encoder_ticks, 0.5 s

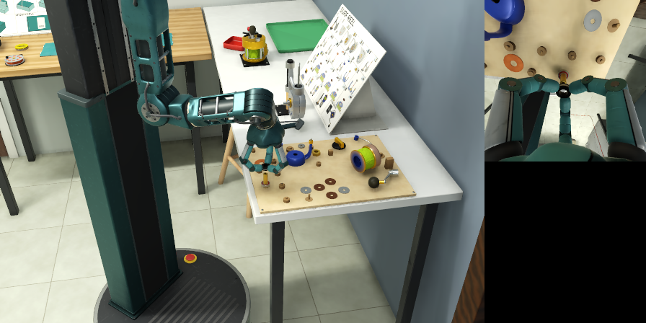R joints -14 -8 114 42 -107 95, 301 125 68, 1 0 -100, 36 -93 0, 19, tips 0 -20 136, 13 8 135, -16 9 136. Torso joints 745. Base. Camera 910 -818 883, -48 66 -57, 82 57 -3
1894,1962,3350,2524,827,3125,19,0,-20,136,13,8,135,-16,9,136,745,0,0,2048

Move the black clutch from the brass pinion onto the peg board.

2000,1959,3320,2509,891,3147,4,0,-16,133,10,6,134,-9,6,132,745,0,0,2048
